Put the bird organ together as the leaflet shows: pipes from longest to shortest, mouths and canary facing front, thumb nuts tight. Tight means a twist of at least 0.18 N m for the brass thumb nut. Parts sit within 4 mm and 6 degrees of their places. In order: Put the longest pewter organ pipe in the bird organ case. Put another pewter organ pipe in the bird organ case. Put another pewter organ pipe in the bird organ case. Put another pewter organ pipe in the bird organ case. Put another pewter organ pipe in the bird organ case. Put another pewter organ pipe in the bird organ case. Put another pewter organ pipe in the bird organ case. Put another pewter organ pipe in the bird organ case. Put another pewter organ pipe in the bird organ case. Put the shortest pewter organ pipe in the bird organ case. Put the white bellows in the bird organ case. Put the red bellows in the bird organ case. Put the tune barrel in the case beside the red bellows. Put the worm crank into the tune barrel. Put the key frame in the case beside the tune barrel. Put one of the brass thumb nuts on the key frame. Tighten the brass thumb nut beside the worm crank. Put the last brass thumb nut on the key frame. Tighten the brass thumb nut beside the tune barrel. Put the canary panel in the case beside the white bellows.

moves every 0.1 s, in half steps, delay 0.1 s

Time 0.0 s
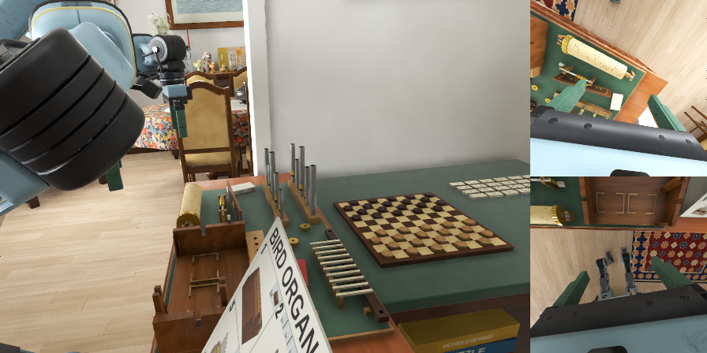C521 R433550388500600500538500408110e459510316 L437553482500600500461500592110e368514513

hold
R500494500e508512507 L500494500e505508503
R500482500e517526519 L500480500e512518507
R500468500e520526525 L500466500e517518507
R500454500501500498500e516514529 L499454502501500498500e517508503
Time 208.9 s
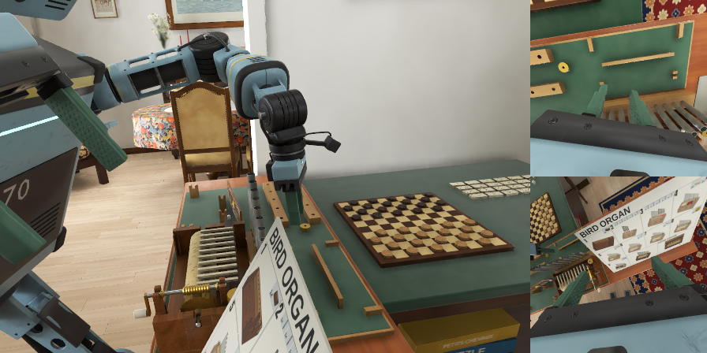C521 R466525306550587507495511401110e403512243 L512584406510600497480499402040e468505469

L518554591502472508500
L520552591502472508500
L520552591500472508500
L518548583500476506500
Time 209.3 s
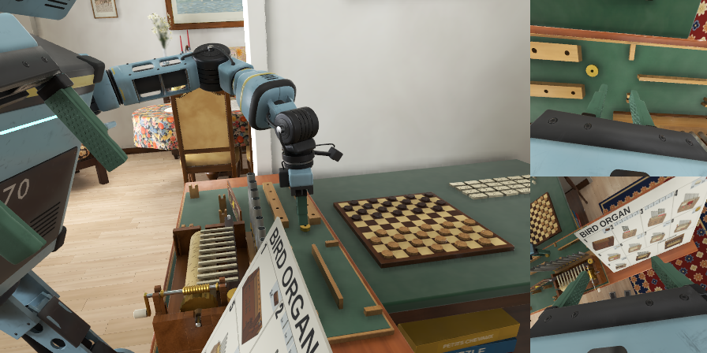C521 R466525306549587507495511401110e403512243 L517595426503600499502499400040e466511478

L513538563500482504500
L508526540502488504500
L503512518502494502500
hold
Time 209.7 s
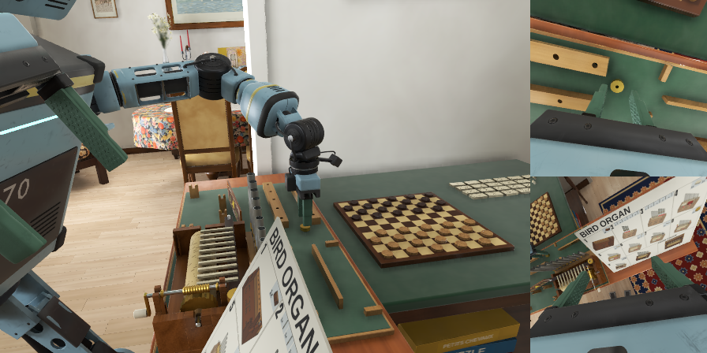C521 R466525306549587507495511401110e403512243 L519603438500600500514500401040e464517483

hold
hold
L500514500
L500528502
L500536502
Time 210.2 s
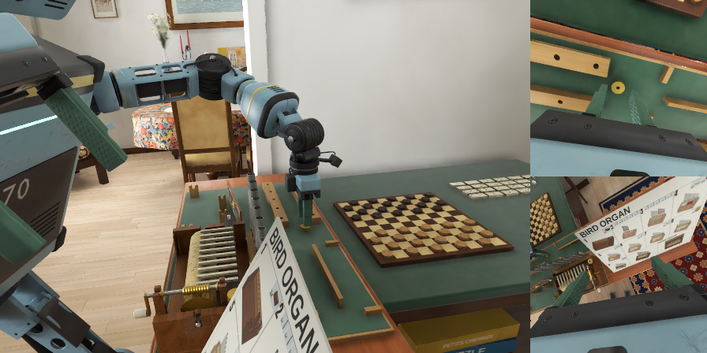C521 R465525306549587507495511401110e403511243 L519604438500600500514500401040e464517483

L500532500
L500518500
L500506500
hold
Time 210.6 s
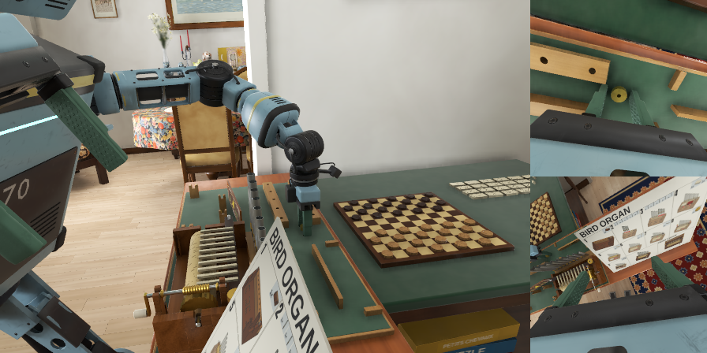C521 R466525306549587507495511401110e403512243 L519610438500600500514500401040e465521482

L500500498500500500460
hold
hold
hold
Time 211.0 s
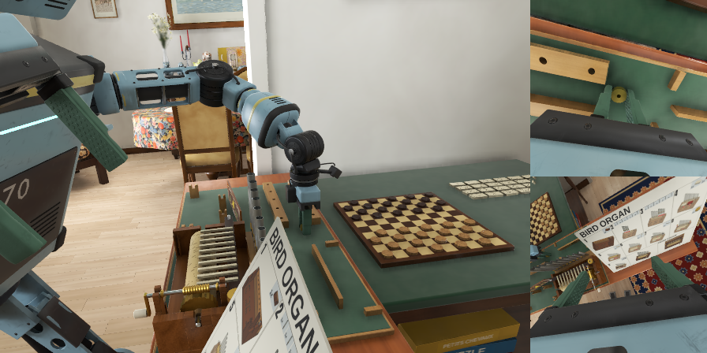C521 R466525306549587507495511401110e403512243 L519610438500600500514500401025e465521482

L500496500
L498482500
L494464500500498500500
L476444501500496500500e487454521
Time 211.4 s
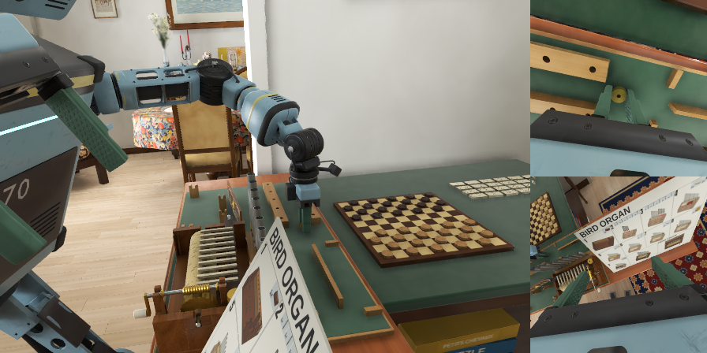C521 R466525306549587507495511401110e403512243 L519609438500600500514500401024e465520482

L452430500498492500500e478444535
L434424499500490500500
L424426496500490502500
L422428496500488502500
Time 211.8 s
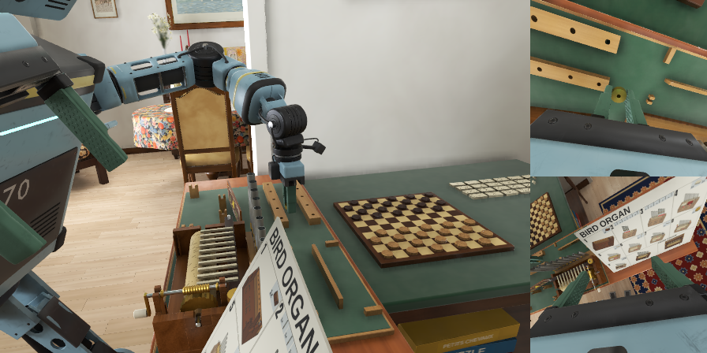C521 R466525306549587507495511401110e403512243 L508593438501600500520500402024e460509490

L422430492500488502500
L419440480500488502500
L416454464500488502500e482464507
L419474446500488502500
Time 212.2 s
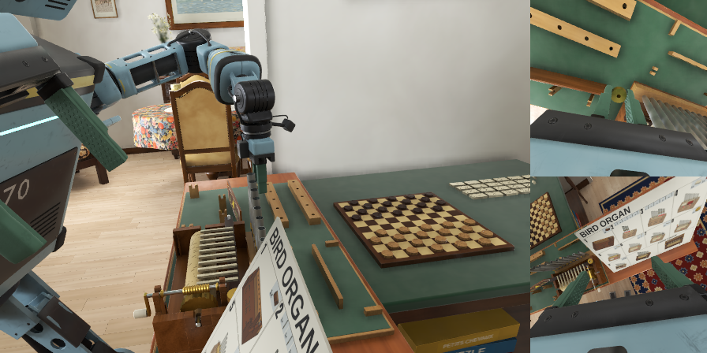C521 R466525307549587507495511401110e403512243 L491579435500600499529499404024e452501498

L427492430500488502500
L443514429500490502500
L459532436500492500500
L478538463
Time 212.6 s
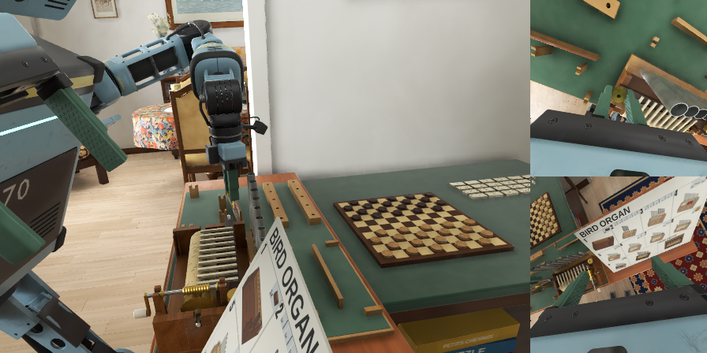C521 R465525306549587507495511401110e403512243 L476579421500600500537500407024e455496492

L493534488e513508483
L500520500
L502506500
hold
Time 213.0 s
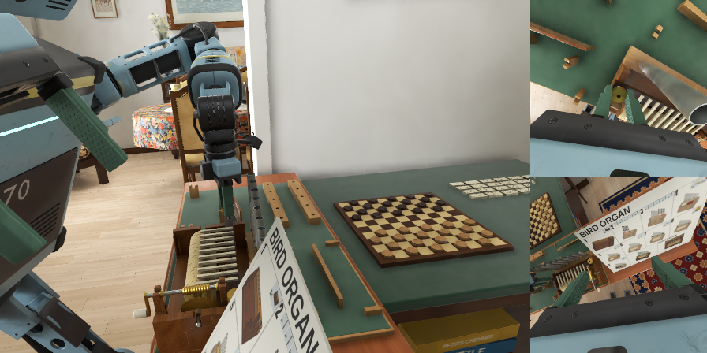C521 R466525307549587507495511401110e403512243 L474585418500600500538500407024e458497487

hold
L500502500
L502506502
L502510502
L502512500500498500500
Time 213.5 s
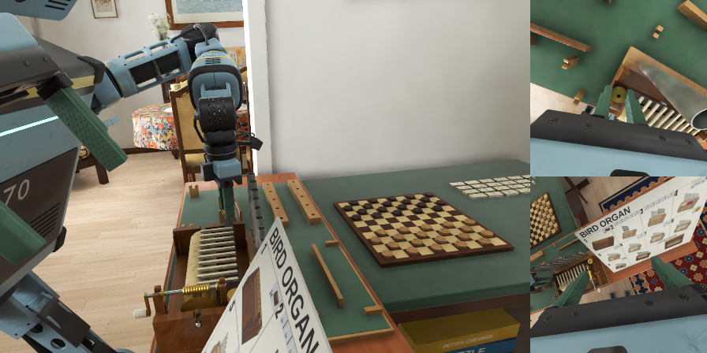C521 R466525306549587507495511401110e403512243 L475586418500600500538500407024e459498487

L500512500
L500510500
hold
L500500500
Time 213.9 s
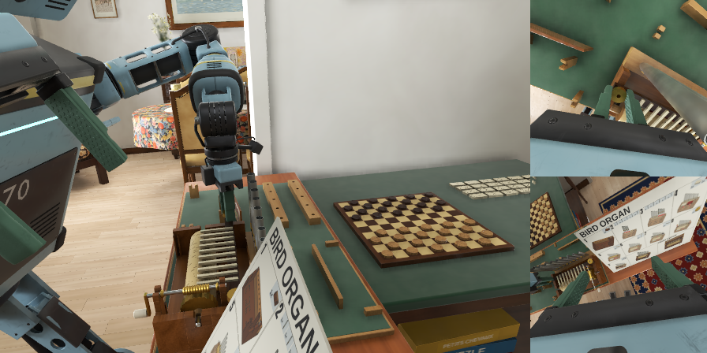C521 R465525306549587507495511401110e403512243 L475588418500600500538500408024e459499486

hold
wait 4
L500500500500546500506
L500500500500592500500
L500500500500608500500e500506504
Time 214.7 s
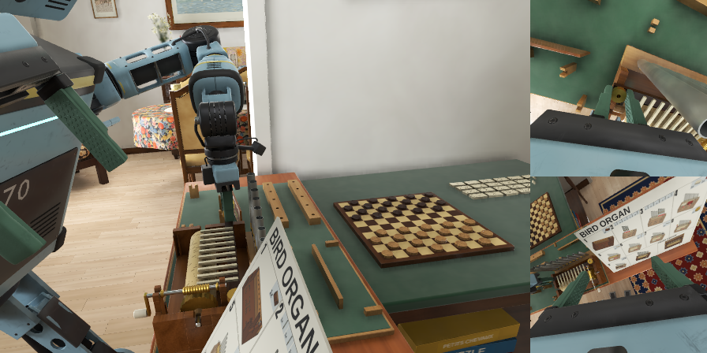C521 R466525306549587507495511401110e403512243 L475588418500600500515500401024e459500487

L500500500500608500500
L500500500500608500500
L500500500500608500500e500504502
L500500498500608500500
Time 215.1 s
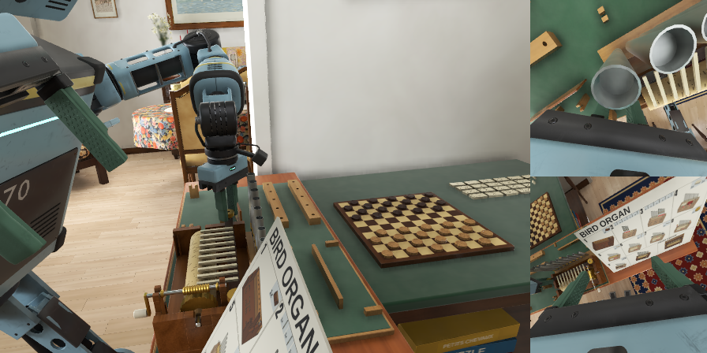C521 R466525306549587507495511401110e403512243 L475588418500600500439500421024e459502488

L500500498500594500510
L500500498500516500507
L500500502500430500500e498490500
L500500502500390500500
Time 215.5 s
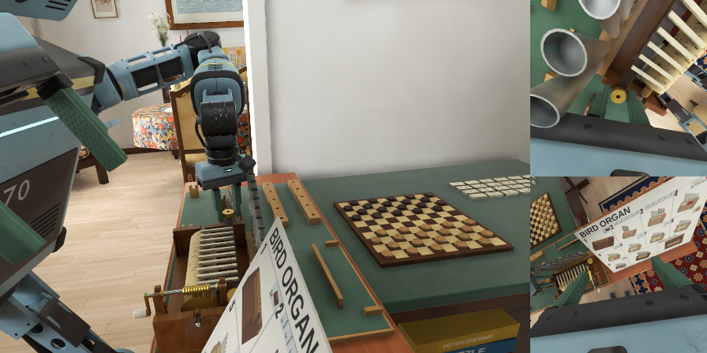C521 R466525306549587507495511401110e403512243 L475588418499600500416499446031e459503488

L500500500500384500500
L500502500500384500500e500492494
L500500500500384500500
L500498500500384500500
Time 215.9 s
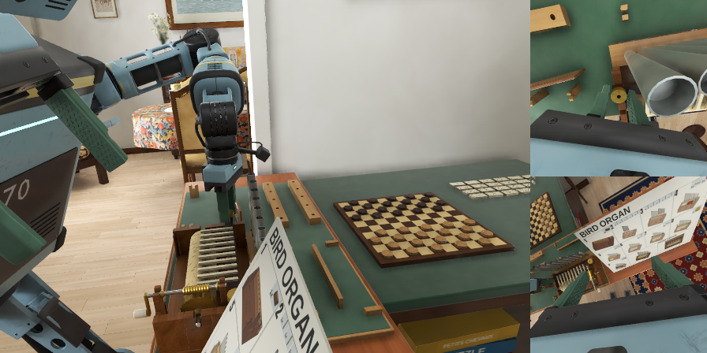C521 R466525306549587507495511401110e403512243 L475588418500600500487500401031e459501487

L500500500500400500490e500494496
L500500500500480500500
L500500500500568500500
L500500500500610500500e500504502
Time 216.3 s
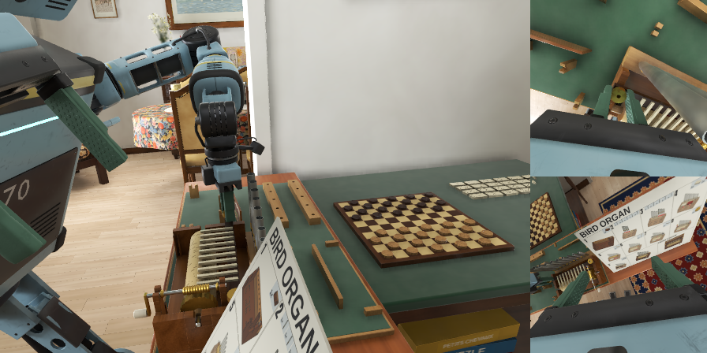C521 R466525306549587507495511401110e403512243 L475588418500600500525500403025e459500487

L500500500500616500500
L500500500500616500494
L500500500500618500500e500504504
L500500500500618500500
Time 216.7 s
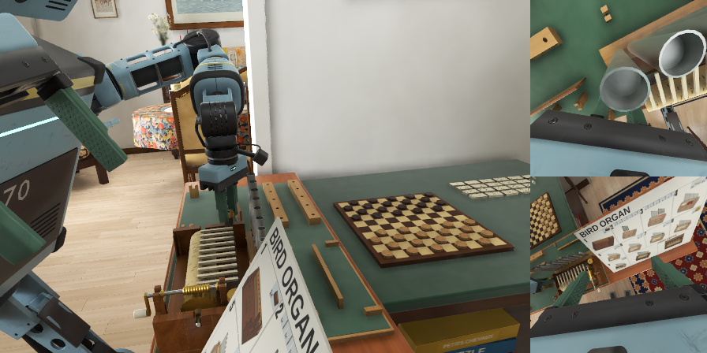C521 R466525306549587507495511401110e403512243 L475588418500600500442499419025e459502488

L500500500500600500510
L500500500500518500507
L500500500500436500500e500494496
L500500500500424500500
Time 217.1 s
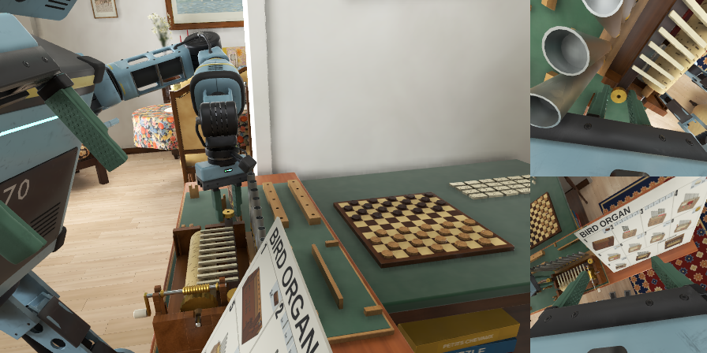C521 R466525306549587507495511401110e403512243 L475588418499600500416499446032e459503488

L500500500500446500500
L498500500500460500500
L500500500500462500500
L500500500500462500500e500494494
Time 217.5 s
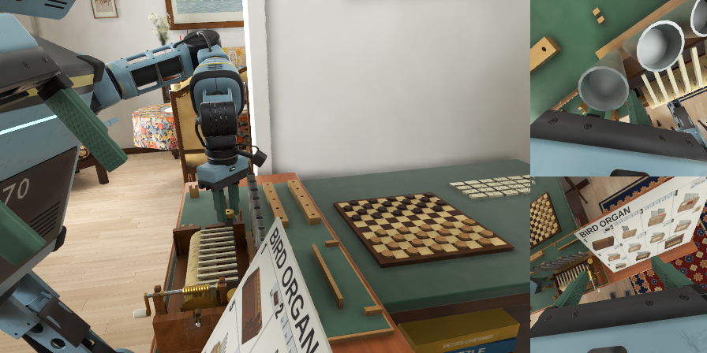C521 R466525306549587507495511401110e402511243 L475588418500600500444500417032e459502488

L500500500500458500500
L500498500500434500500
L500498500500404500500e500494494
L500500500500388500500
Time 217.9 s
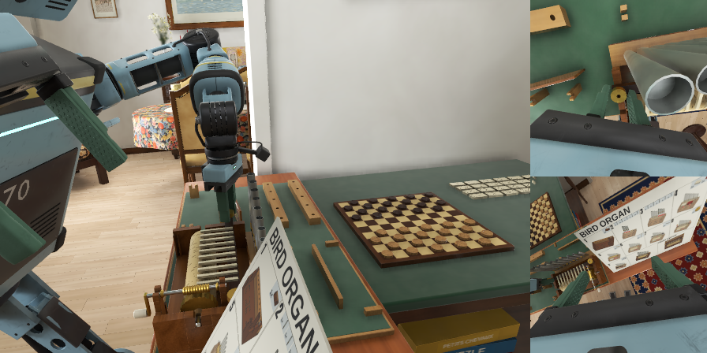C521 R466525306549587507495511401110e403512243 L475588418500600500485500401032e459501487

L500500500500394500490e500492494
L500502500500470500500
L500500500500562500500
L500502500500608500494e500504504
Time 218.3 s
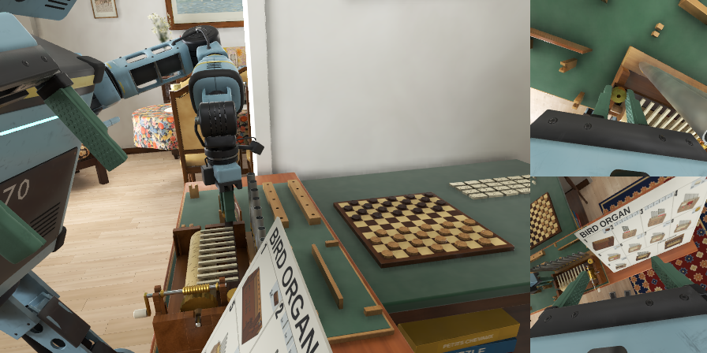C521 R466525306549587507495511401110e403512243 L475588418500600500527500404025e459500487

L500500500500616500500
L500500500500618500500
L500500500500618500500e500506504
L500500500500616500500
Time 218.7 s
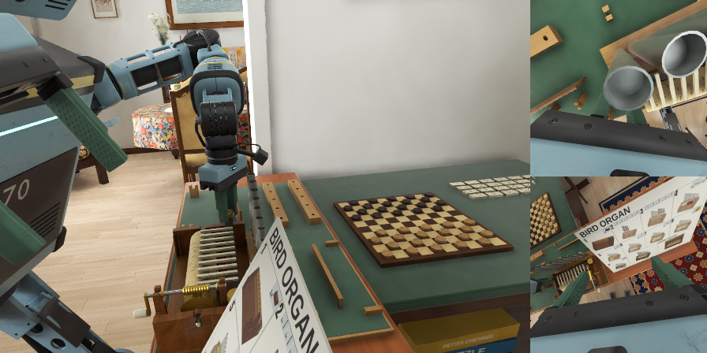C521 R466525306549587507495511401110e403512243 L475588418500600500443500418025e459502488

L500500498500604500510
L500500498500528500507
L500502500500438500500e500494496
L500500500500394500500
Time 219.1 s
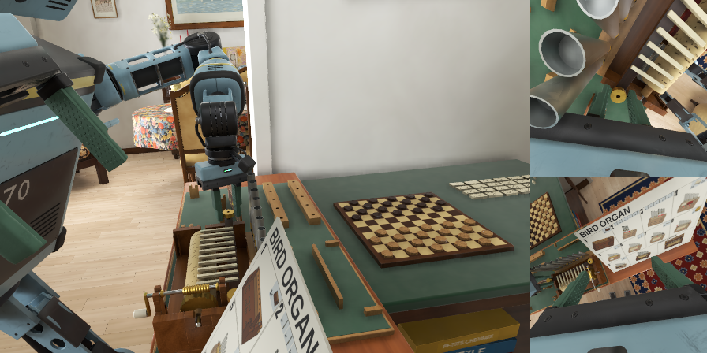C521 R466525306549587507495511401110e403512243 L475588418499600500411499454032e460503488

L500500500500384500500e498488500
L500500500500384500500
L500500500500384500500
L500500502500382500500e498488498
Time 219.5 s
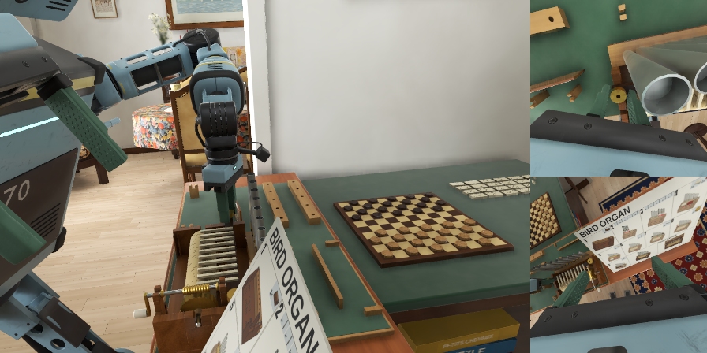C521 R466525306549587507495511401110e403512243 L475588418500600500485500401032e459501487

L500500502500394500490
L500500500500472500500
L500500500500562500500
L500500500500606500495e500504504
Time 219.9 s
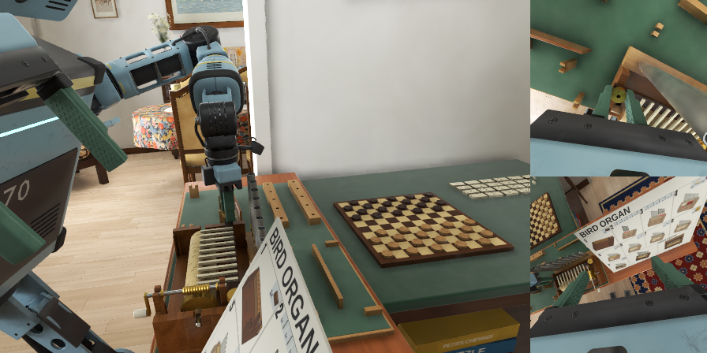C521 R466525306549587507495511401110e403512243 L475588418500600500527500404024e459500487

L500500500500616500500
L500500500500618500500
L500500500500616500500e500504504
L500500500500616500500
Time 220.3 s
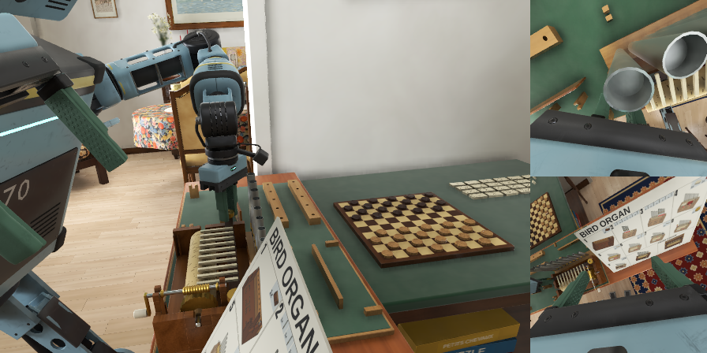C521 R466525306549587507495511401110e403512243 L475588418499600500443499418023e459502488

L500500500500606498510
L500500500500528500508
L498500500500438500500e500492494
L500500500500394500500
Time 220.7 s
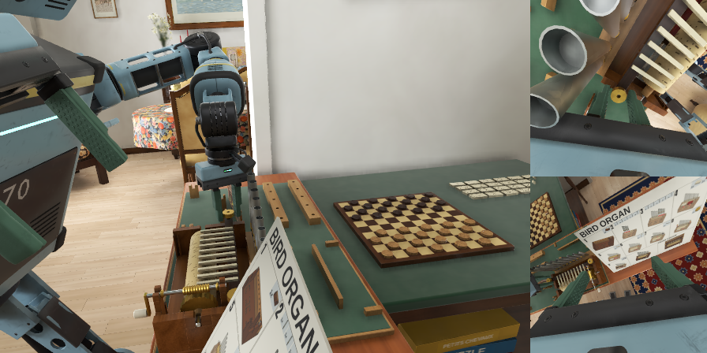C521 R466525306549587507495511401110e403512243 L475588418499600500415499447031e459503488

L500500500500384500500e500492494
L500500500500384500500
L500500500500384500500e500492494
L500500500500384500500
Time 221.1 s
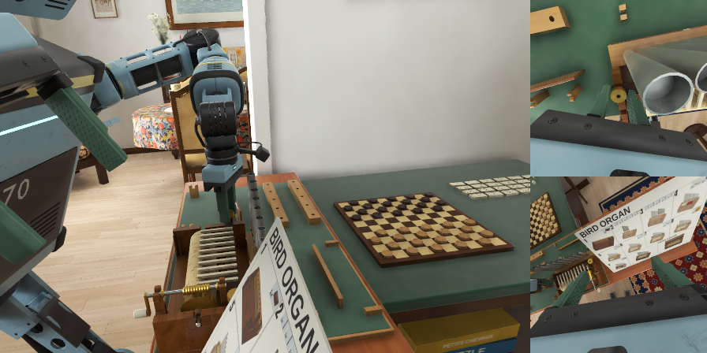C521 R466525306549587507495511401110e403512243 L475588418500600500474500403031e459501487

L500500500500394500490e498488498
L500500500500470500500
L500500500500562500500
L500498500500608500500
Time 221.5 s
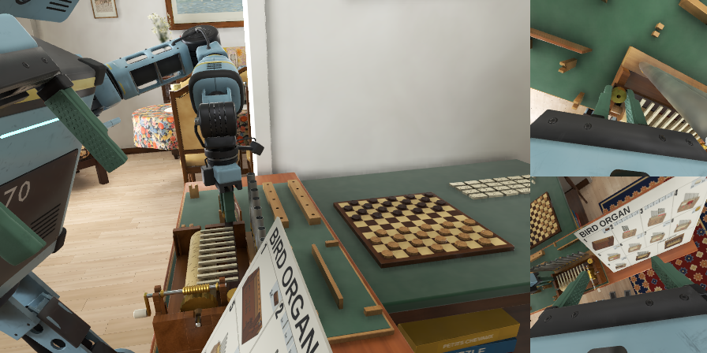C521 R466525306549587507495511401110e403512243 L475588418500600500527500404024e459500486

L500498500500616500500e500504504
L500498500500616500495
L500498500500618500500
L500498500500618500500e500504502
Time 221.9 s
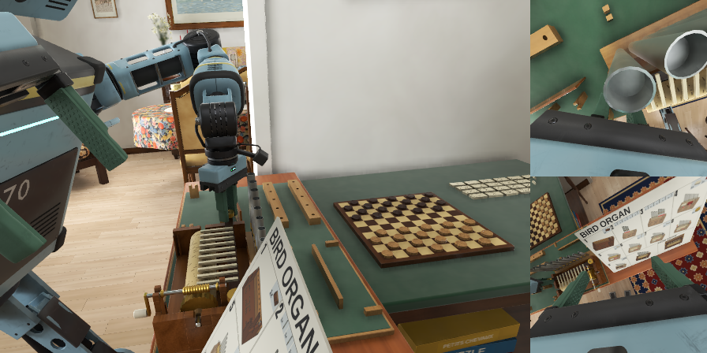C521 R466525306549587507495511401110e403512243 L475588418500600500444500417024e459502487

L500498498500606500510
L500498498500528500507
L500498500500438500500e498492502
L500502502500392500500
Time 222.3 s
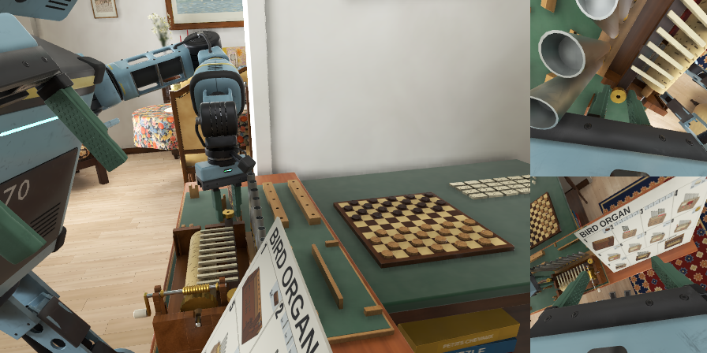C521 R466525306549587507495511401110e403512243 L475588418499600500415499448031e460503488

L500502500500384500500
L500500500500384500500e500494496
L500498500500386500500
L500500500500394500500e498486498
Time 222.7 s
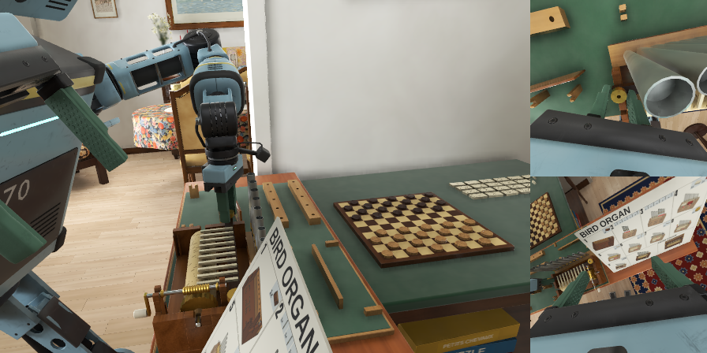C521 R466525306549587507495511401110e403512243 L475588418500600500485500401031e459501487

L498502500500410500500
L498500500500444500500
hold
hold
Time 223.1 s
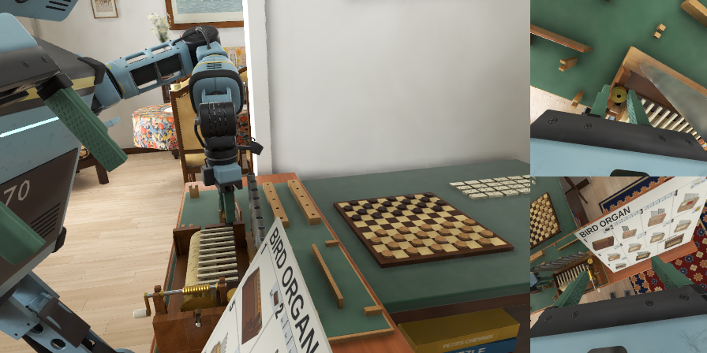C521 R466525306549587507495511401110e403512243 L475588418500600500538500408031e459500487

hold
L502500500500546500490
L502500500500592500500
L500500500500608500500e500504504
